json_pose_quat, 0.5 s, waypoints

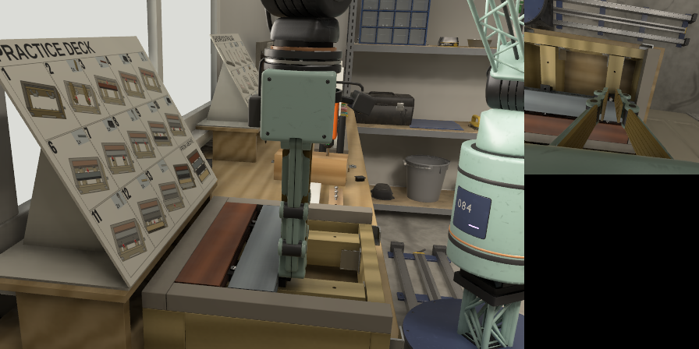R 895 462 105, 0 0 -100, 49 87 0, 17. Base. Camera 1155 1000 388, -35 -89 -28, -93 36 3
{"arm": {"position": [0.895, 0.462, 0.105], "rotation": [0.000, -0.254, -0.967, 0.001], "gripper": 0.017}, "base": [0.000, 0.000, 0.000]}

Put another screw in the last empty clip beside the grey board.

{"arm": {"position": [0.852, 0.405, 0.136], "rotation": [0.001, -0.253, -0.967, 0.000]}}
